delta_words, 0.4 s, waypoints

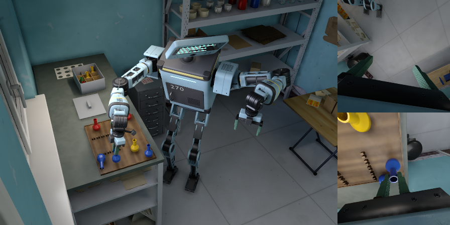R -260 1257 1171, -18 98 -10, 46 0 -89, 21. L 461 1114 1211, 0 100 0, 93 0 -38, 110. Base. Camera 1376, 2 64 77, 100 -3 0

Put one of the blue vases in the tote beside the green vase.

R left 25 up 70 away 54 tipaway 0 close 21 L away 1 B500500500
